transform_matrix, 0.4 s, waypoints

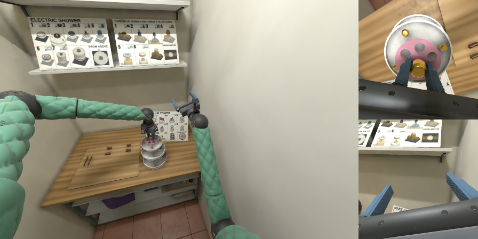R 816 47 1395, 85 48 24, 42 -87 26, 110. L 768 271 1082, 0 0 -100, 35 94 0, 29. Base. Camera 153 12 1718, 80 6 -59, 8 -100 0
right matrix: -0.334 0.416 0.846 0.816 0.124 -0.870 0.477 0.047 0.934 0.265 0.239 1.395; gripper: 0.110
left matrix: -0.937 0.350 0.000 0.768 0.350 0.937 0.000 0.271 0.000 0.000 -1.000 1.082; gripper: 0.029
base: 0.000 0.000 0.000

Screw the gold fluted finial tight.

right matrix: -0.333 0.416 0.846 0.816 0.125 -0.870 0.477 0.047 0.934 0.265 0.238 1.395
left matrix: -0.898 0.441 0.000 0.767 0.441 0.898 0.004 0.270 0.002 0.004 -1.000 1.081; gripper: 0.000
